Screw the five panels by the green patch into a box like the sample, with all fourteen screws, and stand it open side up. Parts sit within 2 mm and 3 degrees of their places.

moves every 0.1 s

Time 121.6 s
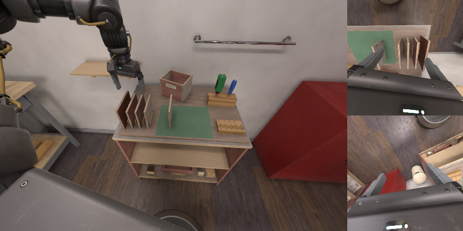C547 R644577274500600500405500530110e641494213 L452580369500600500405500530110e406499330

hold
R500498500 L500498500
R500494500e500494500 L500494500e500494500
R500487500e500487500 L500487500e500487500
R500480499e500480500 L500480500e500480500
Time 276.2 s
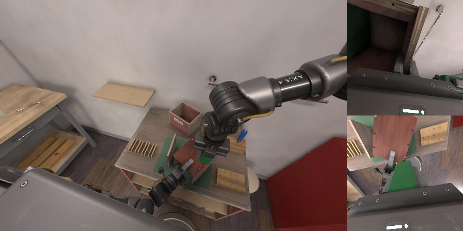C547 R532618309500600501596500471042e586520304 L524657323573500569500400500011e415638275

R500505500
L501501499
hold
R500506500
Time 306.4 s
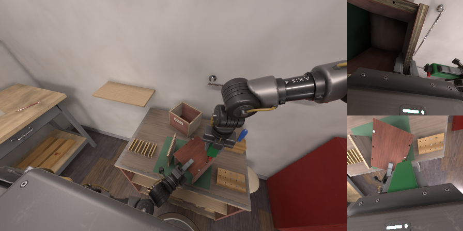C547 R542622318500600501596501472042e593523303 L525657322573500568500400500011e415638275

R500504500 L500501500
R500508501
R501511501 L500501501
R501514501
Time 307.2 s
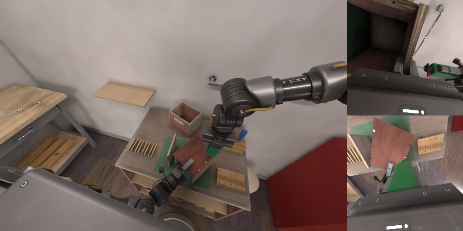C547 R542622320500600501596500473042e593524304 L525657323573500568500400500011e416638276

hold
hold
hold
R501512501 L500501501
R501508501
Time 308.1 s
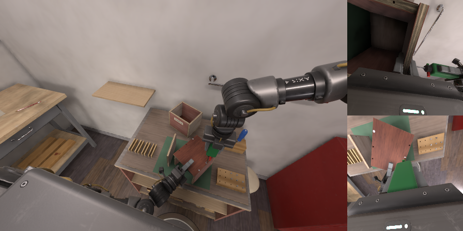C547 R542622319500600501596501472042e594523303 L525657322573500568500400500011e415638275

R500505500
R500508501 L500501501
R501512501
R501515502
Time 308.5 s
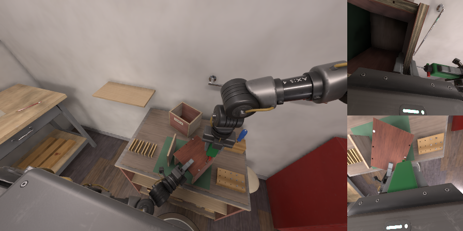C547 R542623319500600501596500472042e593524304 L525657323573500568500400500011e415638276

L501501502
R501516502
hold
hold
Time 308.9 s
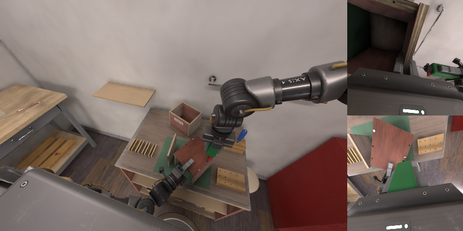C546 R542623320500600500596500473042e593524304 L525657323573500568500400500011e416638276

hold
hold
hold
R502511501 L500501501
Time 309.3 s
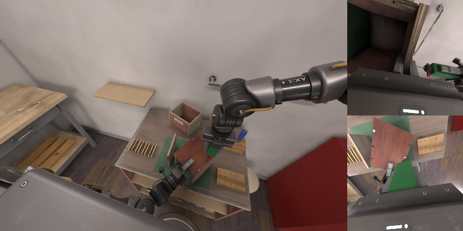C547 R542623320500600500596500473042e593524304 L525657323573500568500400500011e416638276

R502506500
R503497499 L500501500
R506488498
R518482495 L500501499
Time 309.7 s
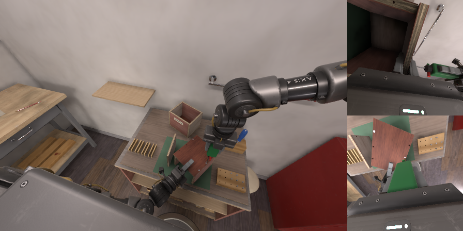C547 R543621318499600500596501471042e595523302 L525657322573500568500400500011e415638275

R532483491
R545493488e539492479
R553503487e544500476
R553516486e544510477
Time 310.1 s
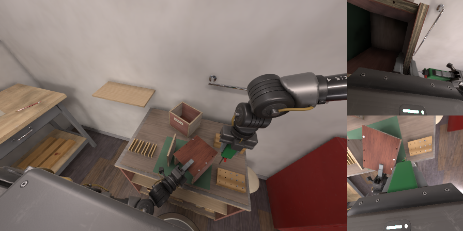C547 R559618314499600500596501471042e610519294 L525657322573500568500400500011e415638275

R549527487e540519480
R541538489e531528486
R533545492e524535491
R523549494e516538496
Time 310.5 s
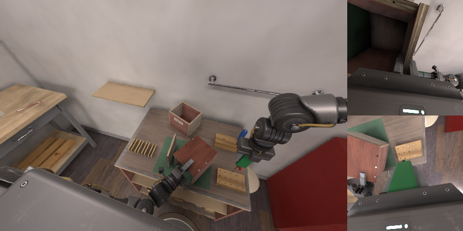C547 R576632310499600500596501471042e623530288 L524657322573500568500400500011e415638275

R516548496e511537498
R509537497e505529500
R504523499e501519501
R501511499e500508501
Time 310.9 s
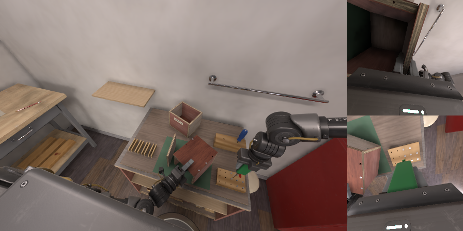C547 R581648309500600500596501471042e626542287 L524657322573500568500400500011e415638275

Re499502501
hold
hold
R500500501
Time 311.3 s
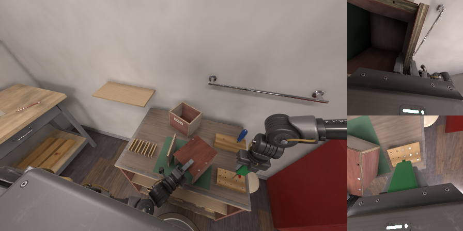C547 R581649308500600500596501471042e626543288 L525657322573500568500400500011e415638275

R500502501
R500505501
R500507501
R500508501 L500501500
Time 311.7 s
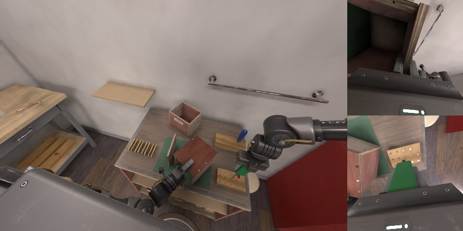C547 R581652309499600500596501471042e625545288 L525657322573500568500400500011e415638275

R500507501e502510499
Re503513498
hold
R501502499
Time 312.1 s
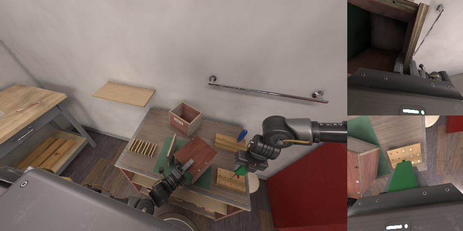C547 R581652310500600501596501471042e626548288 L525657322573500568500400500011e415638275

R501498499
R500488499500500500500
R499475501
R497460502 L500501499
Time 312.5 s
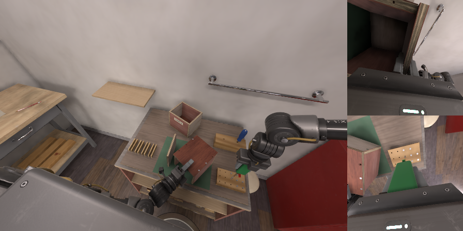C547 R581646309500600501596501471042e627545287 L525657322573500568500400500011e415638275

R495450503
R491445506
R486444509
R479446513e480455504
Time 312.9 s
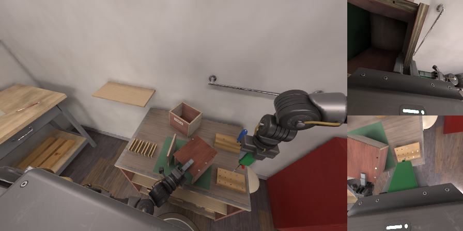C547 R577624312500600501596501471042e626530286 L525657322573500568500400500011e415638275

R472452518e472458509
R463464524e465470516
R458475527e460483521
R458489527e459494523
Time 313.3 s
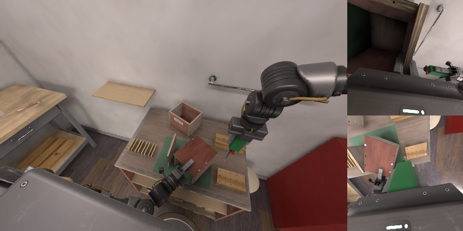C547 R562611321500600500596500471042e612517291 L525657322573500568500400500011e415638275

R462498524e463500521
R474503517e474503515
R486502509
R496501503
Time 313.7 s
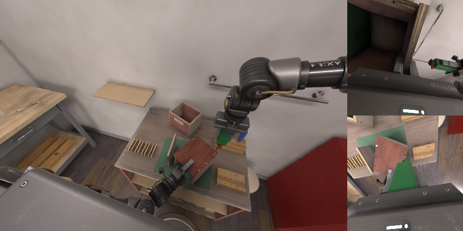C547 R552612327500600500596500471042e601518298 L525657322573500568500400500011e415638275

hold
R500499500
hold
hold
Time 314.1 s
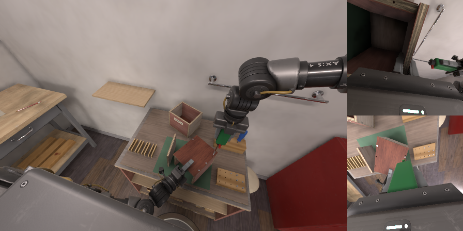C547 R552612328500600500596501471042e600518298 L525657322573500568500400500011e415638275

R500501499
R500503499
R500506499
R500509500
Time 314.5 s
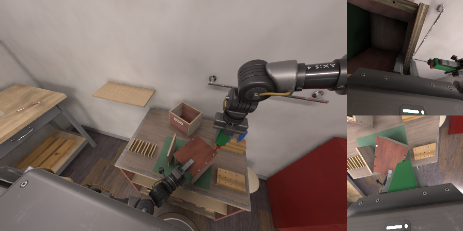C547 R552614328500600500596501471042e600519298 L525657322573500568500400500011e415638275

R500511500
R500510500
R500508500
R500506500 L500501500
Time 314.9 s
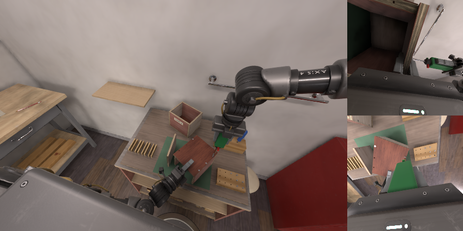C547 R552618328500600500596500471042e600522300 L525657322573500568500400500011e415638275

hold
R500503500
hold
R501503501
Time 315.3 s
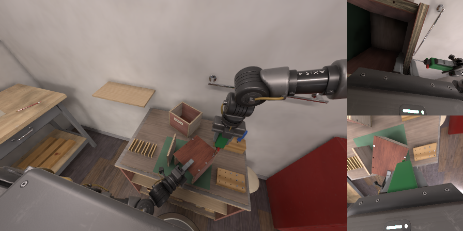C547 R552618328501600500596499471042e600522300 L525657322573500568500400500011e415638275

R500503502
hold
R499504501
R499505501
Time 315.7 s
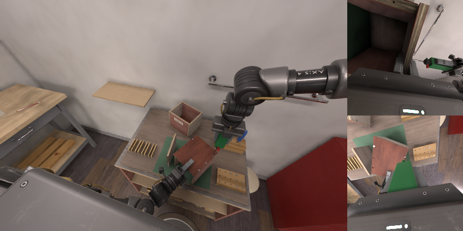C547 R552618328501600500596499471042e599522300 L525657323573500568500400500011e415638275

hold
hold
R500505502
hold
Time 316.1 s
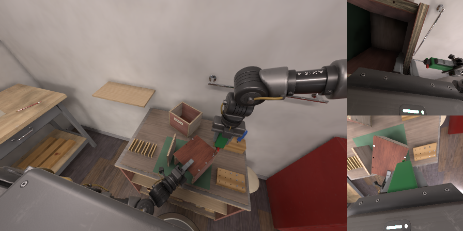C547 R552618328500600499596500472042e600523300 L525657323573500568500400500011e415638275

hold
hold
hold
R500504501
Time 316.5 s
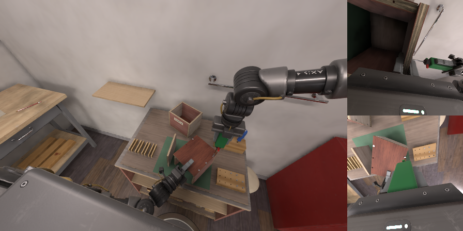C547 R552618328501600499596499472042e599522301 L525657323573500568500400500011e415638275

R500504500
R501503500
R501502500
R500501501
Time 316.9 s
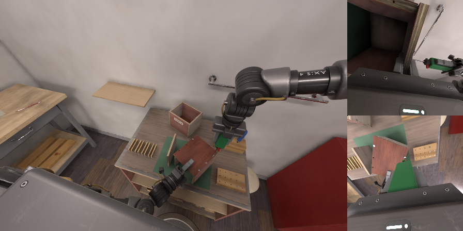C547 R552618327500600500596500471042e600523300 L525657322573500568500400500011e415638275

hold
R499501502
R499501502
hold
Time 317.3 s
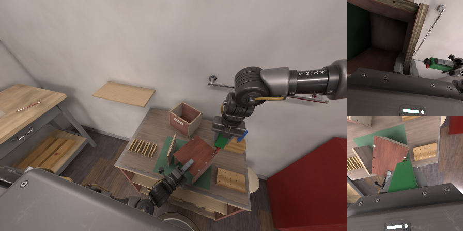C547 R552618328500600500596500471042e600523300 L525657322573500568500400500011e415638275

R499502502
hold
R500503500
hold
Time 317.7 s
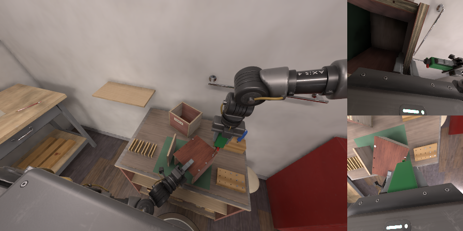C547 R552618328500600501596500472042e600523300 L525657322573500568500400500011e415638275

hold
hold
R501504501
hold
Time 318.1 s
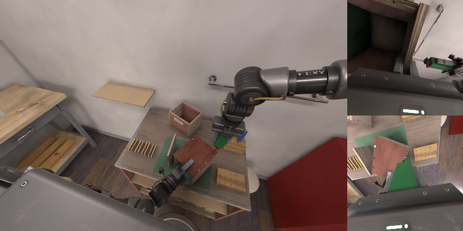C547 R552618328500600500596500472042e600523300 L525657322573500568500400500011e415638275

R500505501
R500505500
hold
hold
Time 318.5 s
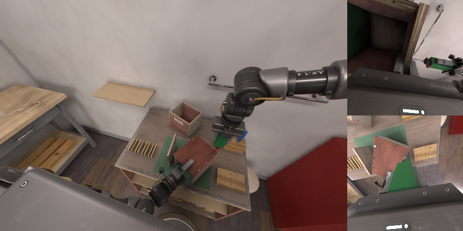C547 R552619328500600501596500472042e600523300 L525657322573500568500400500011e415638275

hold
R501506501
hold
R501507501
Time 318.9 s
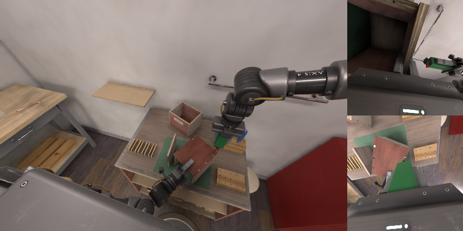C547 R552619328500600500596500472042e600523301 L525657323573500568500400500011e415638275

R501508501 L500501501
R501509501
R501510501
hold
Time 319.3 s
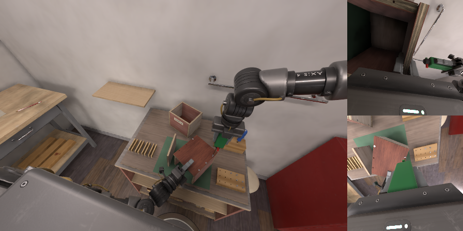C547 R552619328500600500596500472042e600523301 L525657323573500568500400500011e415638276

hold
R501510501
hold
hold
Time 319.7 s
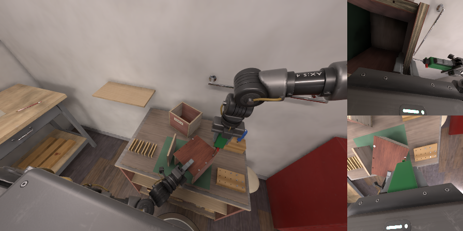C547 R552620328500600500596500472042e600524301 L525657323573500568500400500011e415638276

hold
R501509501
R501509501
R501509501
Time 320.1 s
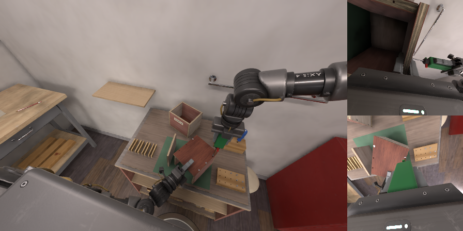C547 R552620328500600500596500472042e600524301 L525657323573500568500400500011e415638276

R501509501
R501509501
R501509501
R501509501
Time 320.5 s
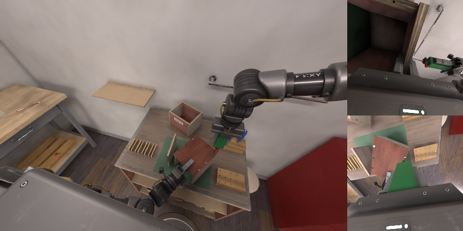C547 R552620328500600500596500472042e600524301 L525657323573500568500400500011e415638276

R501509501
R501510501
hold
hold
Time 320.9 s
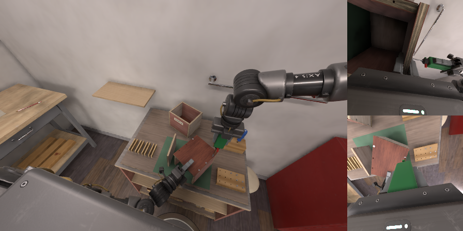C547 R552621328500600500596500472042e600524301 L525657323573500568500400500011e415638276

R501510501
hold
hold
R501510501
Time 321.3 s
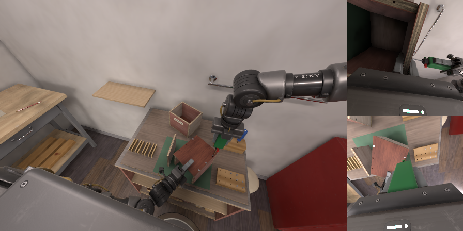C547 R552621328500600500596500472042e600525301 L525657323573500568500400500011e415638276

hold
R501510501
hold
R501510501
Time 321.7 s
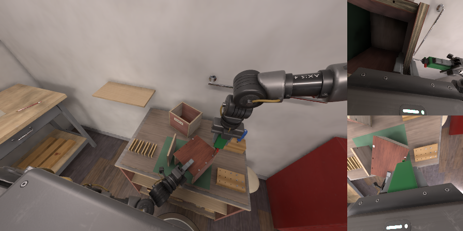C547 R552621329500600500596500472042e600525301 L525657323573500568500400500011e415638276

R501510501
R501511501
hold
hold
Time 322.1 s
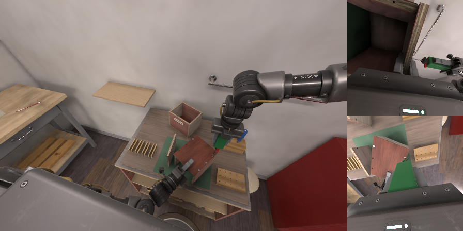C547 R552621329500600500596500472042e600525301 L525657323573500568500400500011e415638276

R501511501
hold
hold
R501511501
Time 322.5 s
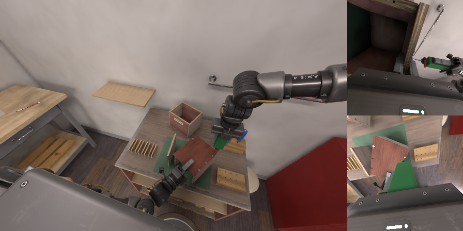C547 R552622329500600500596500472042e600525301 L525657323573500568500400500011e415638276

hold
R501511501
hold
R501511501
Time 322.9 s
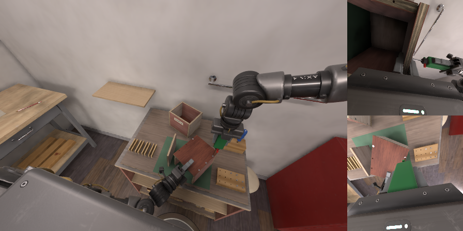C547 R552622329500600500596500473042e600525302 L525657323573500568500400500011e415638276

hold
R501511501
R501512501
hold
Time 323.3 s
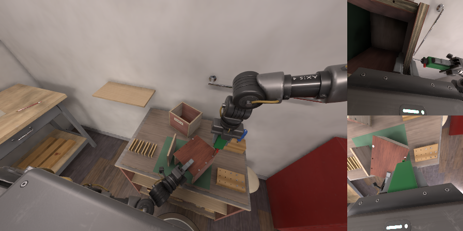C547 R552622329500600500596500473042e600526302 L525657323573500568500400500011e415638276

hold
R501512501
hold
R501512501
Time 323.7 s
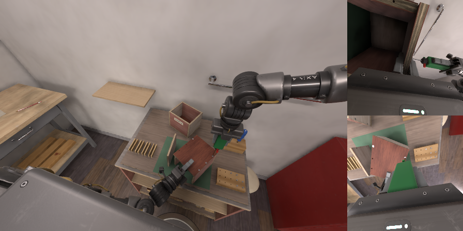C547 R552622329500600500596500473042e600526302 L525657323573500568500400500011e415638276

R501512501
hold
R501512501
hold
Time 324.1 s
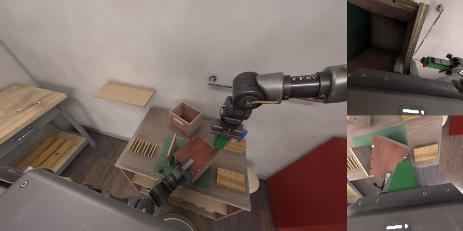C547 R552622329500600501596500473042e600526302 L525657323573500568500400500011e415638276

hold
hold
hold
hold
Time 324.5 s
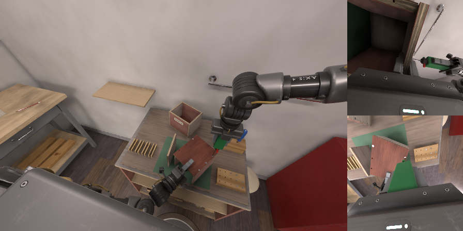C547 R552623329500600500596500473042e600526302 L525657323573500568500400500011e415638276

hold
hold
hold
hold
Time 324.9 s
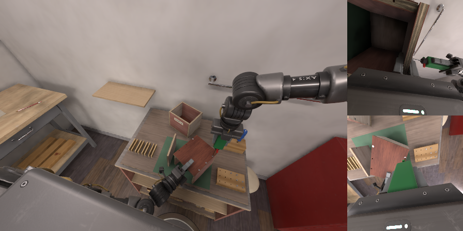C547 R552623329500600501596500473042e600526302 L525657323573500568500400500011e415638276

hold
R501511501
hold
hold
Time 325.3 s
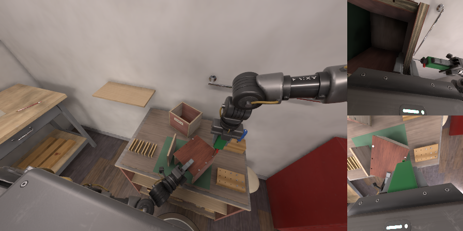C547 R552623329500600501596500473042e600526302 L525657323573500568500400500011e415638276

hold
hold
R501507500
R501502500 L500501500
R504494499
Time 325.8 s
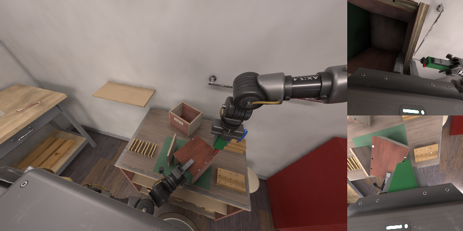C547 R552622328500600501596501472042e600526301 L525657322573500568500400500011e415638275

R508485497 L500501499
R522482491
R534487486e528487481
R545501483e536496478
